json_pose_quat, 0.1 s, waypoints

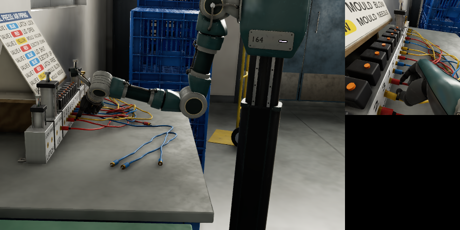R 97 -658 51, 7 -53 -85, -97 -23 6, 7, tips 14 33 123, 15 67 125, 6 43 74, -10 40 66, -22 39 59. Base. Camera 1370 105 492, -92 -28 -28, -31 95 5
{"arm": {"position": [0.097, -0.658, 0.051], "rotation": [0.194, 0.760, -0.589, 0.195], "gripper": 0.007, "thumb": [0.014, 0.033, 0.123], "index": [0.015, 0.067, 0.125], "middle": [0.006, 0.043, 0.074], "ring": [-0.010, 0.040, 0.066], "little": [-0.022, 0.039, 0.059]}, "base": [0.000, 0.000, 0.000]}

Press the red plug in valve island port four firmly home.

{"arm": {"position": [0.099, -0.659, 0.050], "rotation": [0.195, 0.761, -0.587, 0.197], "gripper": 0.019, "thumb": [0.016, 0.020, 0.125], "index": [0.014, 0.066, 0.125], "middle": [0.006, 0.044, 0.074], "little": [-0.021, 0.039, 0.059]}, "base": [0.000, 0.000, 0.001]}
